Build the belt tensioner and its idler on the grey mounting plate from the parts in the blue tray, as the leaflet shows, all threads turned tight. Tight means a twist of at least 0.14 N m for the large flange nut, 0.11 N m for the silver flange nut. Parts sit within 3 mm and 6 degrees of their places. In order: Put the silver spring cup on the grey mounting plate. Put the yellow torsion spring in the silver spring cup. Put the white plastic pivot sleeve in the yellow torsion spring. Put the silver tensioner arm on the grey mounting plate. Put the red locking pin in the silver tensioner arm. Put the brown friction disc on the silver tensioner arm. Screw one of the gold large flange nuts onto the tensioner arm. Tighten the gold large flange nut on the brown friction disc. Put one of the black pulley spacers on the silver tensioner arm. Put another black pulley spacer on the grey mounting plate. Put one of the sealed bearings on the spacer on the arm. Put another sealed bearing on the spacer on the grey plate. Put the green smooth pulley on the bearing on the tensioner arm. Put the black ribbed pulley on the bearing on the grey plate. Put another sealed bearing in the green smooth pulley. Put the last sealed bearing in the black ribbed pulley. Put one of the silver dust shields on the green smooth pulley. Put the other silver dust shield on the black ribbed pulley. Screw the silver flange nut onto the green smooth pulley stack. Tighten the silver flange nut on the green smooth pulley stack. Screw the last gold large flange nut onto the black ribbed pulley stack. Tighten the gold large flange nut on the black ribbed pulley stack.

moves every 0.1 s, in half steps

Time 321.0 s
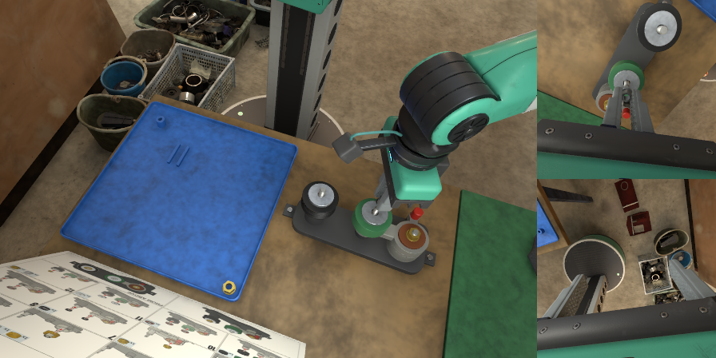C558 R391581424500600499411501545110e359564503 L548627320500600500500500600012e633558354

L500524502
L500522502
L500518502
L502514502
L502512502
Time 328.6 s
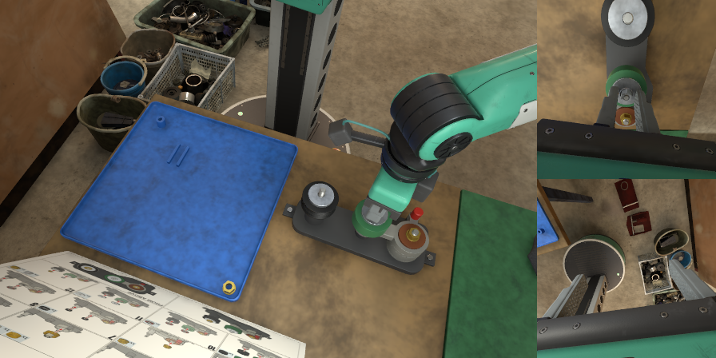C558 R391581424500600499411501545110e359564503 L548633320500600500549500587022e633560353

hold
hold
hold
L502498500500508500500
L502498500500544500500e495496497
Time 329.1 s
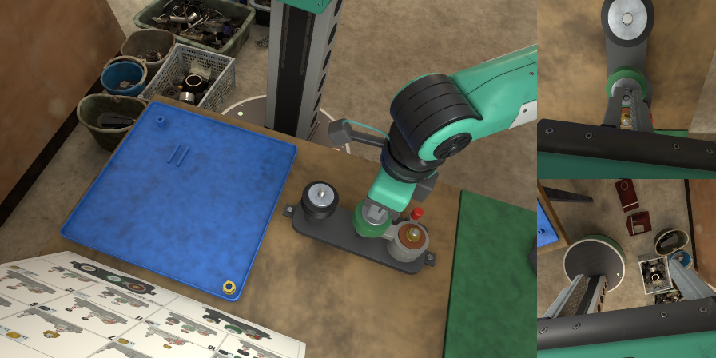C558 R391581424500600499411501545110e359564503 L548633320500600500550500586012e633560353

L502498500500584500500
L502498500500606500500e497498497
L502498500498610500500
L502498500498610500500
L500498500500610500500e497500497
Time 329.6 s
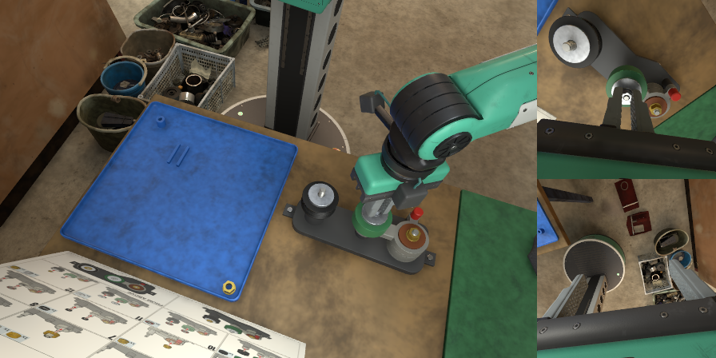C558 R391581424500600499411501545110e359564503 L548633320500600500599500514012e633561353

L500498500500610500500
L500498500500610500500
L500498500500610500500e498502498
L500498500500610500500
L500498500500610502500e500498500
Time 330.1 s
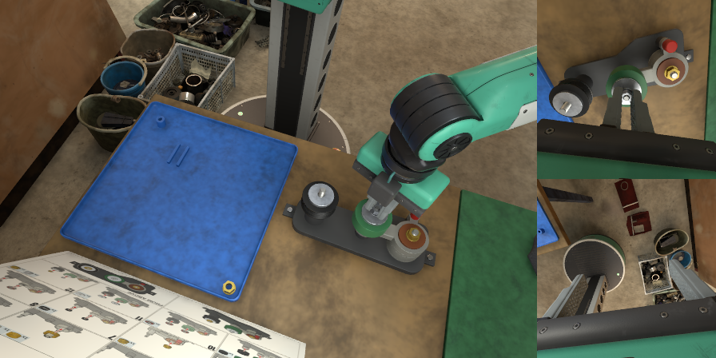C558 R391581424500600499410501545110e359564503 L548633320501600500565500424012e633562353

L500500502500608502500
L500500502498610500500
L500498502500610500500e498500498
L500498502500610500500
L500500502500610500500
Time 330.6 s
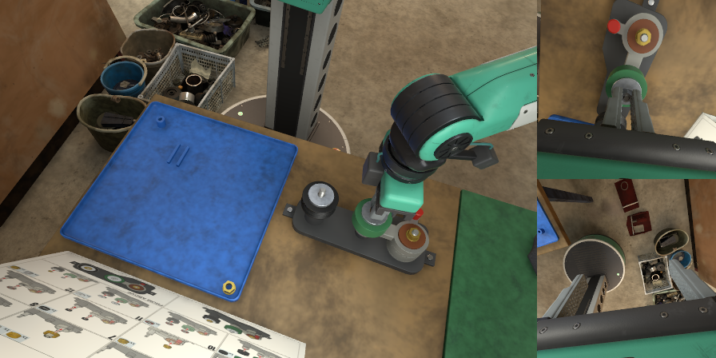C558 R391581424500600499411501545110e359564503 L548633320500600500471500404012e633562353

L500500502500610500500e497500497
L500500502500610500500
L500500502500610500500
L500500502500610500500e497500497
L500500502500610500500
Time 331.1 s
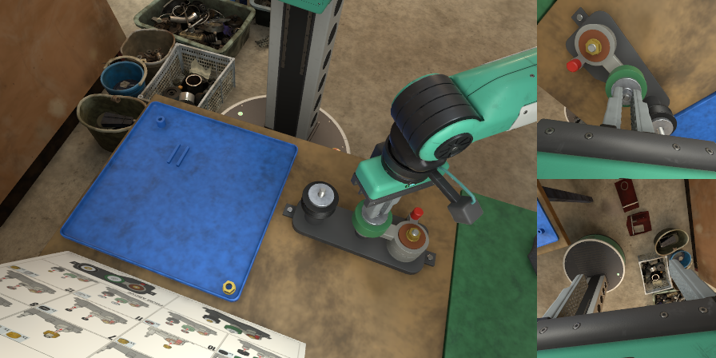C558 R391581424500600499411501545110e359564503 L548634320500600500404500474012e634563353

L500500502500610500500
L502500502500610500500e495502497
L502500502500610500500
L502500502500610498500
L502500502500602498500e493500494
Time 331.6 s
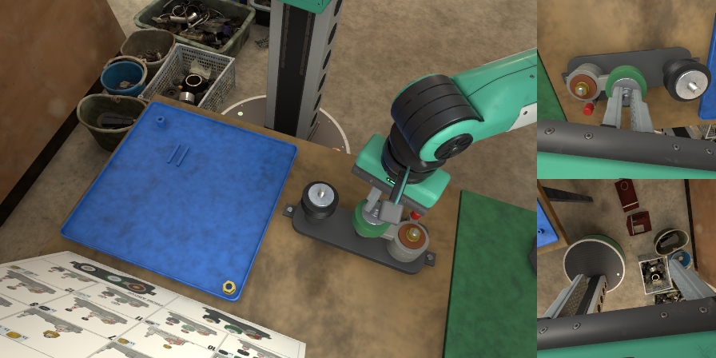C558 R391581424500600499411501545110e359564503 L548634320500600500426500568012e634564353

L502500502500566500500
L502500502500526500500
hold
hold
L502500502500500500510
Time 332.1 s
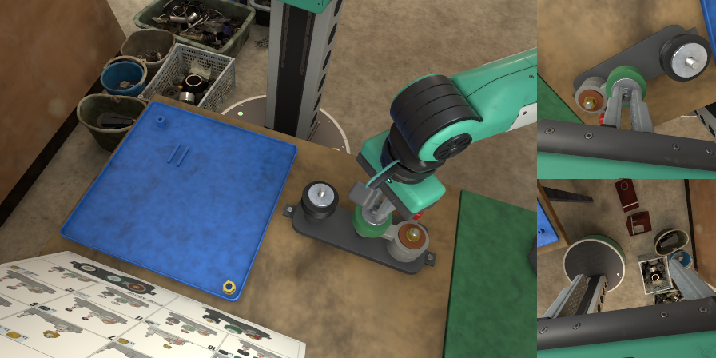C558 R391581424500600499411501545110e359564503 L548634320500600500449500586012e634563353

hold
hold
hold
L500496502500492500500
L500496502500454500500
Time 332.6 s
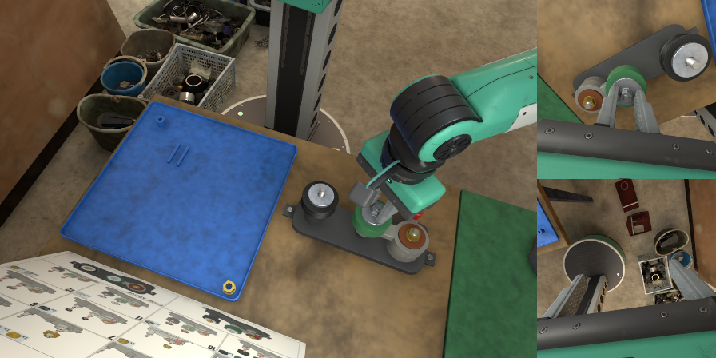C558 R391581424500600499411501545110e359564503 L548634320500600500448500585022e634563353

L502498500500414500500e495496497
L502500500500394500500
L502498502500392500500
L502498502500390500500e498494500
L500498502500390500500
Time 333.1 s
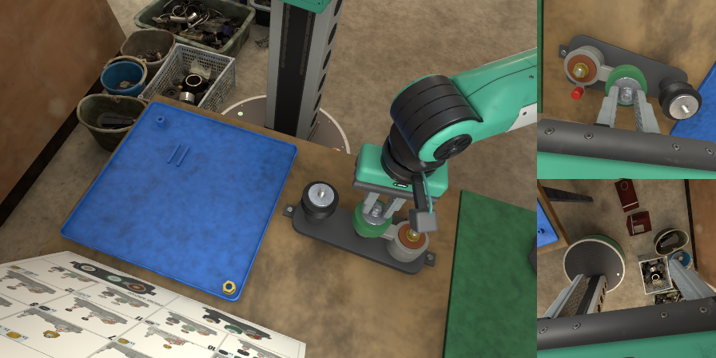C558 R391581424500600499411501545110e359564503 L548634320500600500401500512022e633563353

L500498502500390500500
L502498502500390500500e500496500
L502498500500390500500
L500498502500390500500
L502498502500392500500e500494500
